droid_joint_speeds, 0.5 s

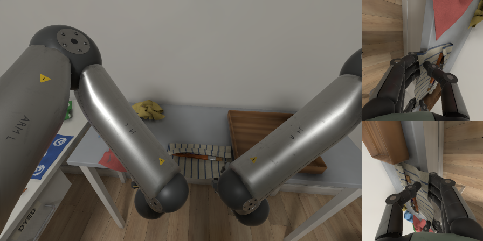R joints 111 10 -132 137 -75 -53 43, 482 -108 14, 72 5 -69, -69 7 -72, 3, tips 0 -12 145, 23 4 147, 0 8 147, -23 9 147. L joints 111 1 -131 134 -76 -48 49, 476 70 11, 72 -6 -69, 70 5 72, 0, tips 0 10 146, 23 -4 147, 0 -7 148, -23 -7 147. Torso joints 615. Base. Camera 139 7 551, 75 7 -65, 9 -100 0

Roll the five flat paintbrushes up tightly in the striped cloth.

[-0.01, -0.01, -0.01, 0.00, -0.01, -0.01, 0.02, 1.00, 0.000, 0.011, -0.001, 0.000, -0.005, -0.003, 0.000, -0.010, 0.000, 0.000, -0.012, -0.001, 0.02, -0.05, -0.04, 0.00, 0.04, 0.00, 0.04, 1.00, 0.000, -0.019, -0.010, 0.000, 0.013, -0.006, 0.000, 0.012, -0.006, 0.000, 0.012, -0.004, 0.002, 0.000, 0.000, 0.000]
